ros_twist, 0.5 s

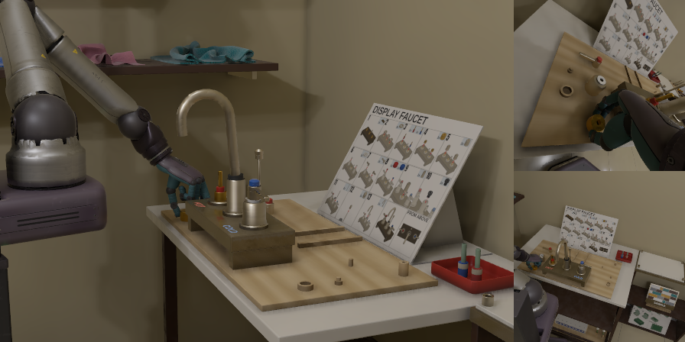R 427 141 34, 0 0 -100, 80 -60 0, 27, tips 15 24 124, 24 66 126, 6 67 125, -10 40 62, -21 40 56. Base. Camera -380 -1370 479, 54 82 -20, 84 -55 0

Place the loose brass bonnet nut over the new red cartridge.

twist: {linear: {x: 0.005, y: -0.034, z: 0.172}, angular: {x: -0.01, y: 0.00, z: 0.25}}
gripper: {position: 0.012}
thumb: {thumb_x: 0.000, thumb_y: 0.000, thumb_z: 0.000}
index: {index_x: 0.000, index_y: 0.000, index_z: 0.000}
middle: {middle_x: 0.000, middle_y: -0.002, middle_z: 0.000}
ring: {ring_x: 0.000, ring_y: 0.001, ring_z: -0.006}
little: {little_x: -0.001, little_y: 0.003, little_z: -0.007}
cmd_vel: {linear: {x: 0.000, y: 0.000}, angular: {z: 0.000}}
